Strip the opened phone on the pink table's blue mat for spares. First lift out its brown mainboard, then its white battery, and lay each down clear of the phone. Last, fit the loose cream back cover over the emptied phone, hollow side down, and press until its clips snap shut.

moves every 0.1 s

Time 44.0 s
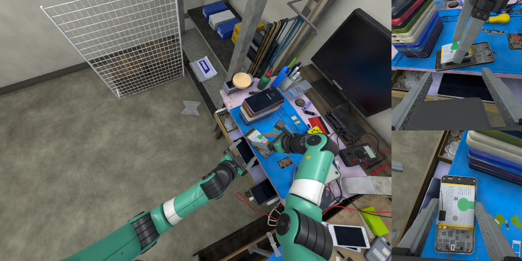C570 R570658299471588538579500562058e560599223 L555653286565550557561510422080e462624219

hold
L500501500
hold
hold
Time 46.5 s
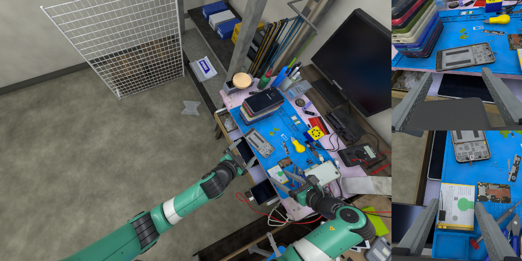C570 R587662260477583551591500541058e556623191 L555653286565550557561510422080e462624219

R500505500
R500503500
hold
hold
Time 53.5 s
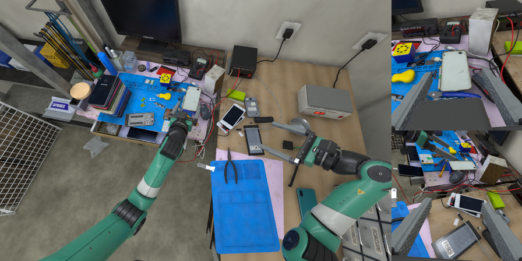C570 R560619291436552557557483580080e565607212 L493644335518545587598500480080e451624229

L498506504
hold
hold
hold
L503506515498501501500
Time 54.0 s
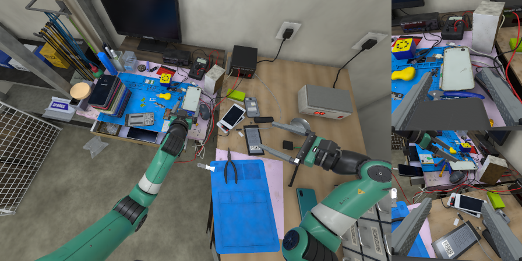C570 R560619291436552557557483580080e566607212 L493646336517547587598500481080e452624230

L506513529495501501500
L509518543493501501500
L509520546493501501500
L508524542495501501500
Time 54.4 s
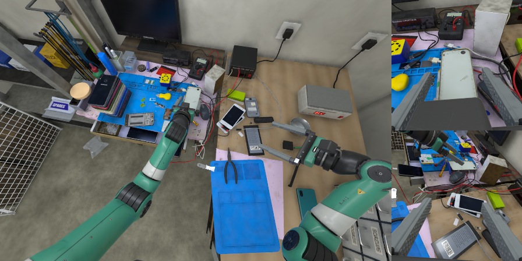C570 R560619291436552557557483580080e565607212 L495651347517552584598500480080e456617241

L506527534
L504523522
L503516510
L501510502
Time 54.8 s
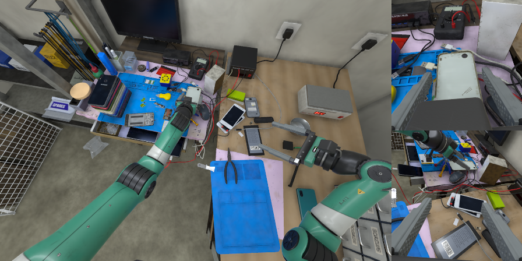C570 R560619291436552557557483580080e565607212 L497658356517554582598500479080e460608252

L500508500
hold
hold
L500501500
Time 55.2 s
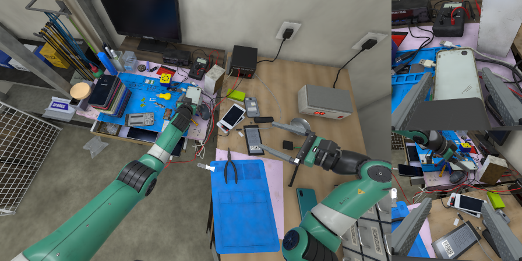C570 R560619291436552557557483580080e566607212 L497660356518554582598500479080e461607253

L500501499499500500500
hold
L500500500
hold
hold
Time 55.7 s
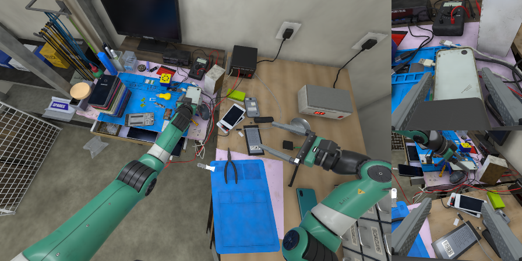C570 R560619291436552556557483580080e566607212 L497660356518555582598500479080e461607253

hold
hold
hold
L499500500
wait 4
L500500500500500500495
hold
